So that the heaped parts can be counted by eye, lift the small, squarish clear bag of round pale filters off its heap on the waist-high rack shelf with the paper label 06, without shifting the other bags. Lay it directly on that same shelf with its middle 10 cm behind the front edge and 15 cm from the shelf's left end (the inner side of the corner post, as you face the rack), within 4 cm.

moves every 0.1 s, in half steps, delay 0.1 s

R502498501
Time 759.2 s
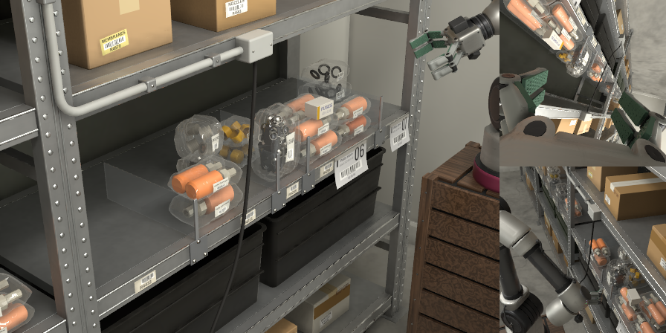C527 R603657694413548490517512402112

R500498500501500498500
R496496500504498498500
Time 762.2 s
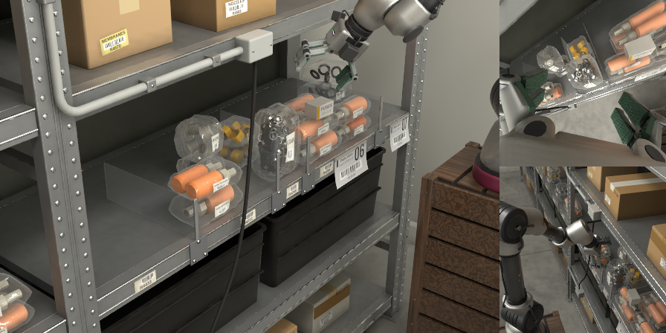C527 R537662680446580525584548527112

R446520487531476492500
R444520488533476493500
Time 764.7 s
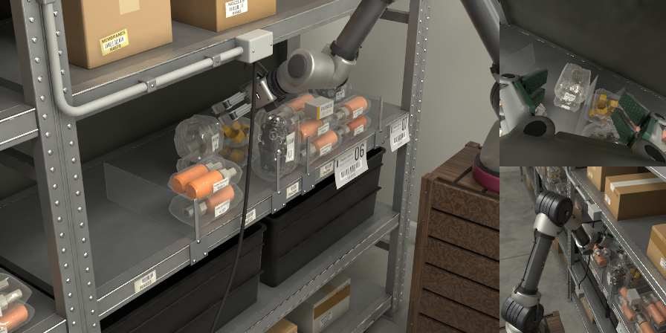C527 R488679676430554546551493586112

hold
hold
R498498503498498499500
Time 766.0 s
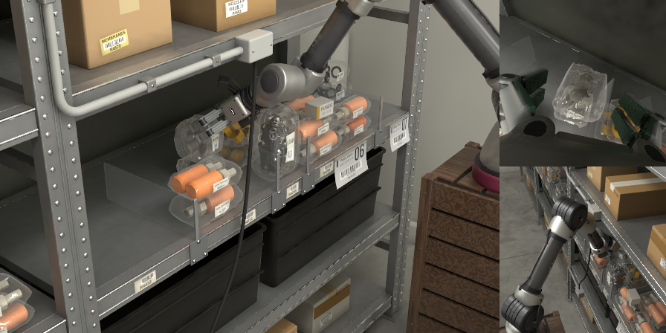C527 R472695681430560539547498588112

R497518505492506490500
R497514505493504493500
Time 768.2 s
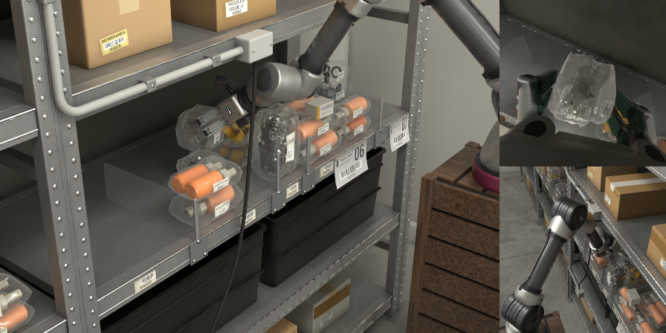C527 R473693682432560542551499586091

R513482494505498508500
hold
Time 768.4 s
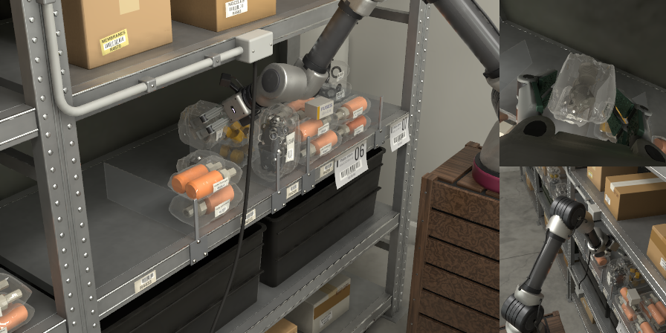C527 R474691681430557543551498586091

R504492500
hold
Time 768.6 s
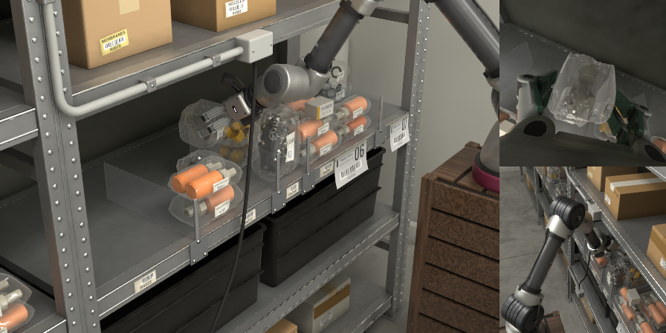C527 R475691681429556543551498586091

hold
R503496499
R507494497502500501500
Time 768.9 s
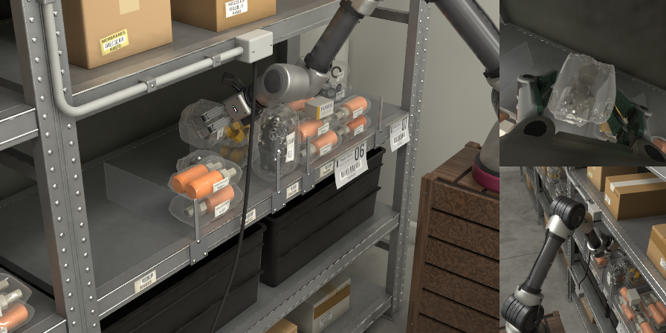C527 R475691681429556543551498586091

R510488495502500504500
R521476490503500507500
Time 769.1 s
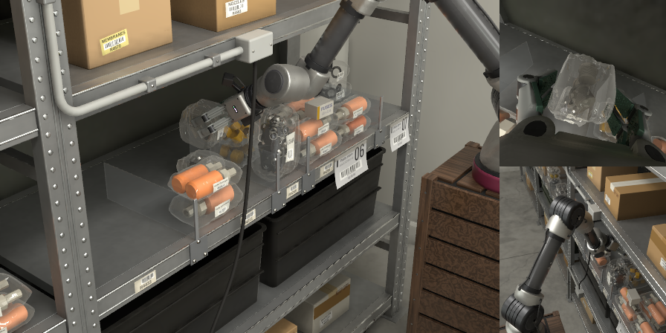C527 R475691681429555543551498586091

R532464483504500509500
R549452474504500512500
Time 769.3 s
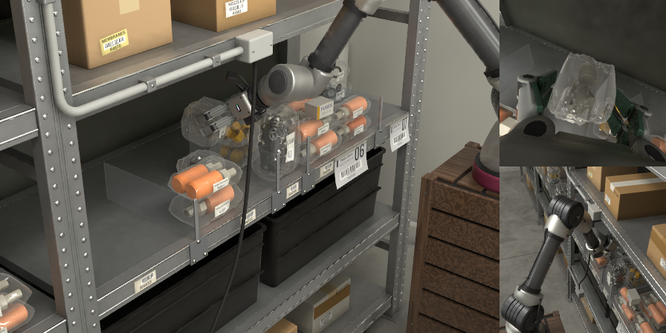C527 R477688680427553544551498586091

R564440470
R577432468498502506500
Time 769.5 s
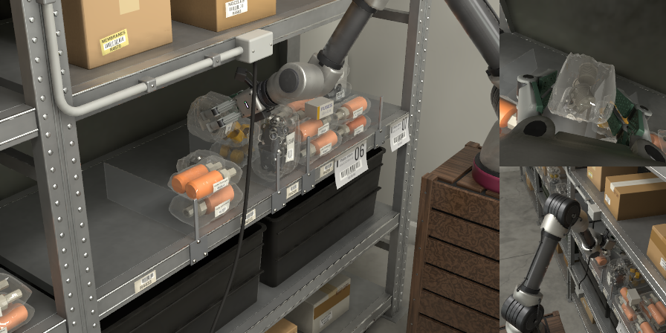C527 R482684677425549544551499586091

R590430467496504502500
R598440465497506498500
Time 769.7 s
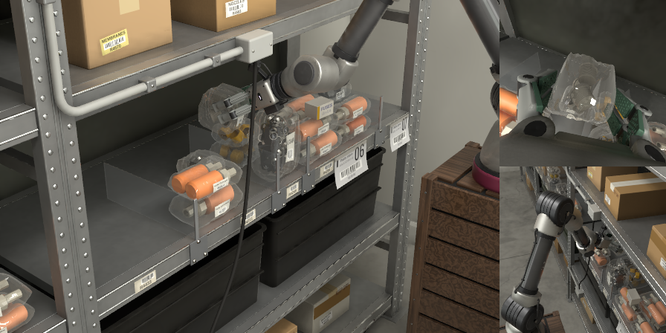C527 R490677673425549544551501586091

R606452460494506494500
R604470452494508491500
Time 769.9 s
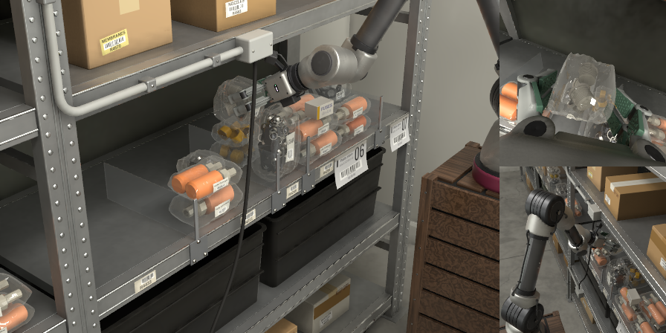C527 R500671669426550545552501585091

R603484442492508490500
R595500428493506489500
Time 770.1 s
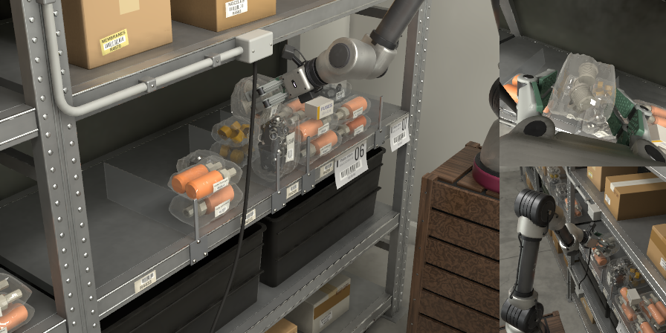C527 R510669664428553545555502584091

R586508417494506487500
R566516404492504486500
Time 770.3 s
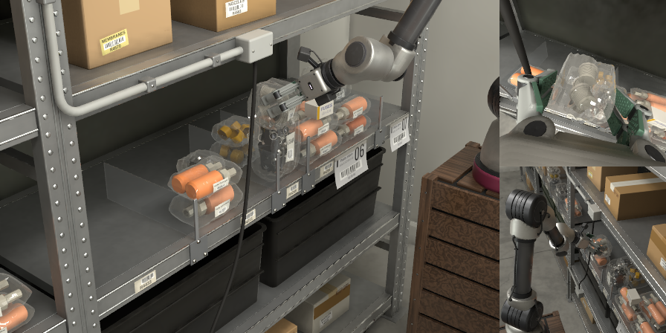C527 R519669657431557545556502583091

R541520394492502486500
R511518389491500487500
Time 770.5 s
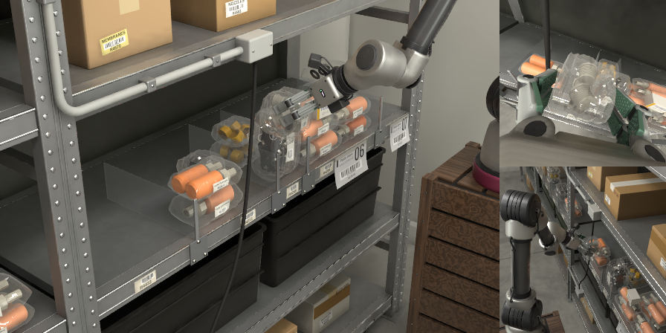C527 R525671647434561545557502582091

R481518388493500489500
R452516396495498490500
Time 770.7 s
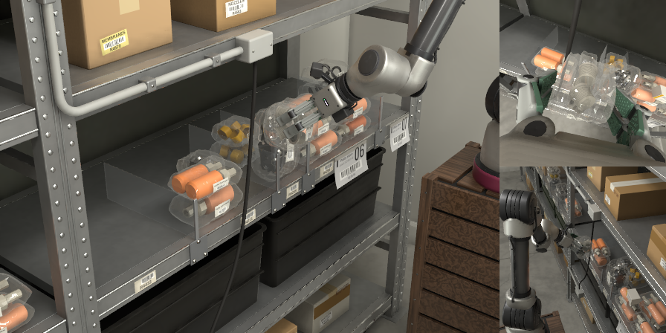C527 R525673636437564543557502582091

R432514405497498493500
R417512419498498496500
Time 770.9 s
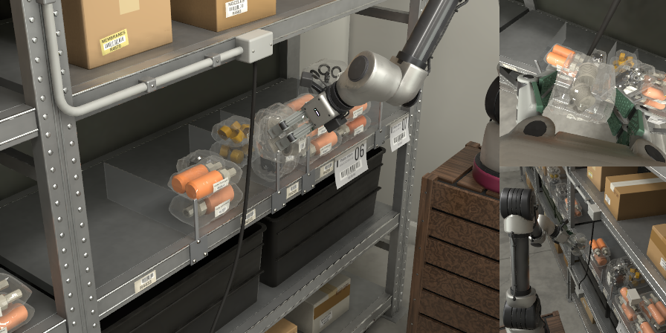C527 R519675626439567542557501582091

R406512431
R399512443498496499500
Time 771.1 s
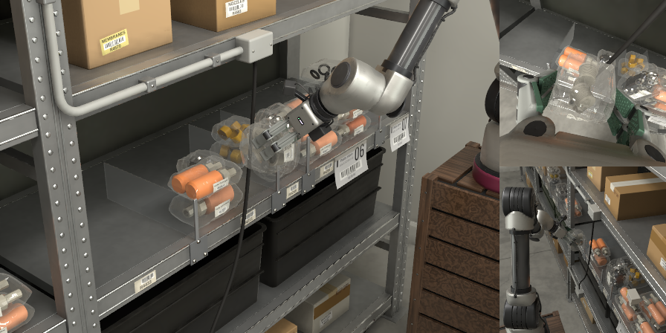C527 R510677618440568542557500582091

R395512452500496500500
R393512460
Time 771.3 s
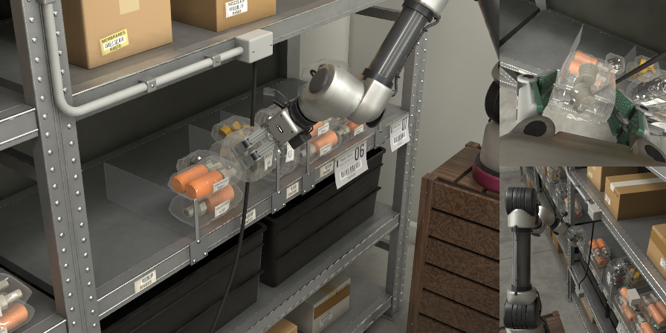C527 R499678612440569541556500583091

R389516465502498501500
R389520470
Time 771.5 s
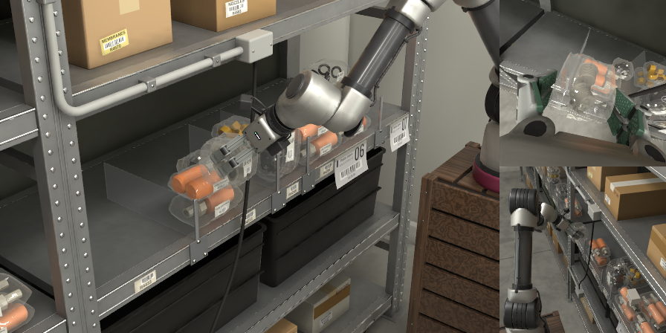C527 R488680608440569541556499583091

R390526473
R392532476501498503500
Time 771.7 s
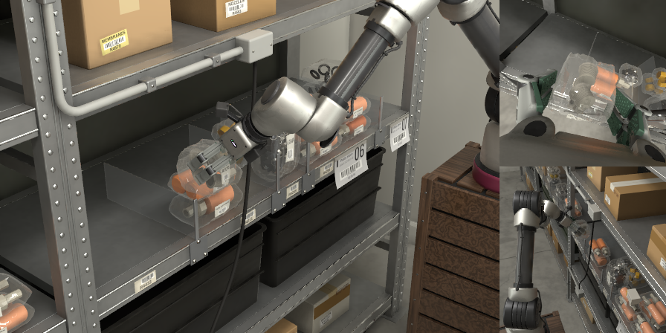C527 R477683606441569541556499583091

R392538479
R395544483501496503500
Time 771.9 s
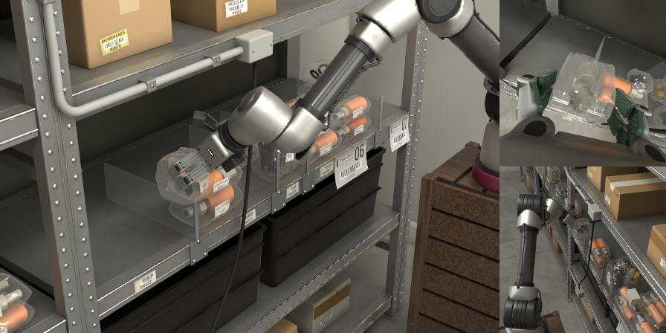C527 R466687603441569541556499583091

R397548487
R400554489
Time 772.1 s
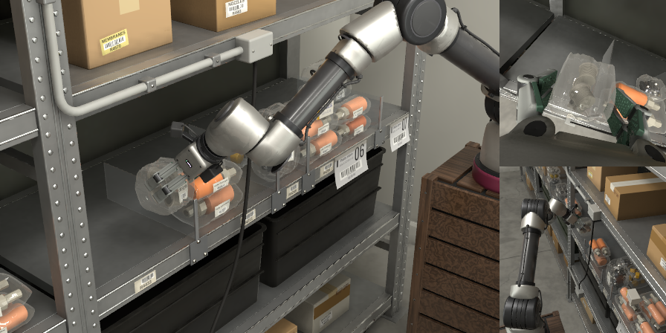C527 R455692601440569541555498584091

R405562489501498503500
R417568490500496504500
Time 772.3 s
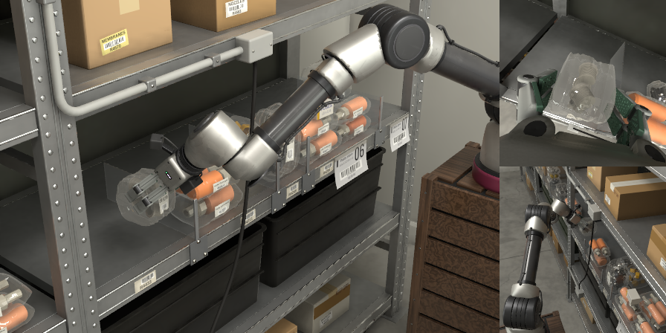C527 R445698600440569540555499584091

R432568495
R453560499501496506500
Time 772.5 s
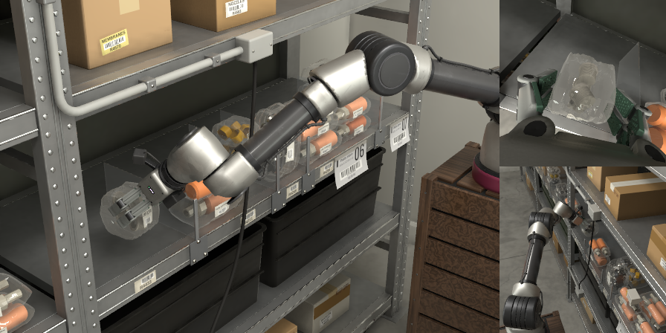C527 R437706599439569540554499584091

R471550501
R487536501
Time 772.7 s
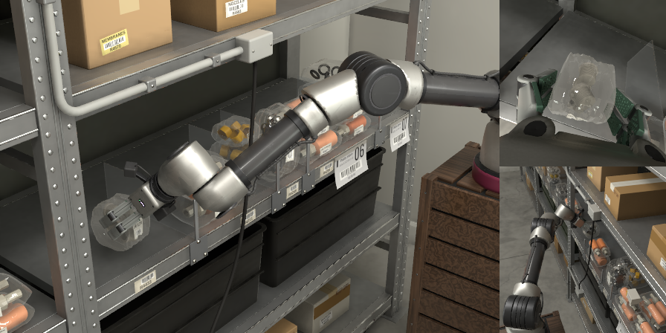C527 R433712599438568539553499585091

R497524501499498502500
R502512501
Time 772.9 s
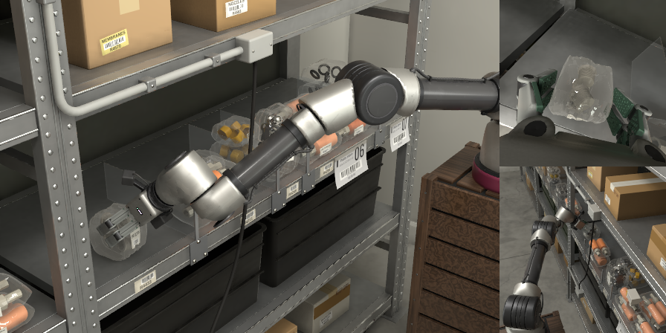C527 R432716599438568539553499585091

hold
hold
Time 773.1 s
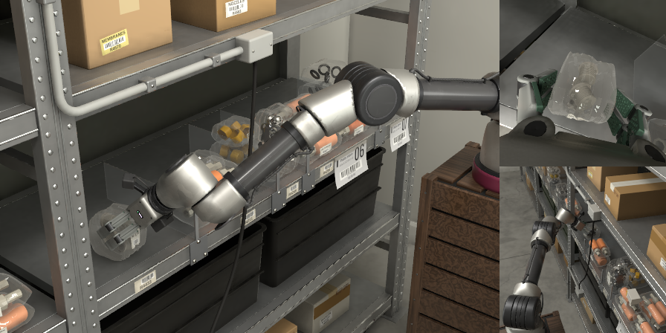C527 R432717599437568539552500585091

hold
R502494501500500500521
hold
